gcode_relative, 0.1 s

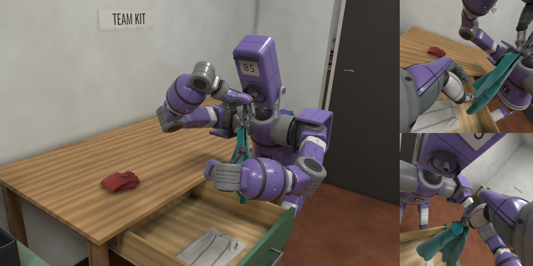R 357 39 1123, -20 16 -97, -74 63 25, 0, tips 11 42 124, 21 49 125, 3 53 127, -13 47 122. L 472 60 987, -85 4 -53, 4 100 0, 34, tips 15 -23 124, 21 -72 126, 4 -72 125, -12 -73 122. Base. Camera 1343 557 1491, -77 -54 -35, -58 81 3

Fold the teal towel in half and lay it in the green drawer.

T2 G91 G1 X-9.1 Y0.6 Z-5.7 A0.0 B0.1 C0.1 S35.6
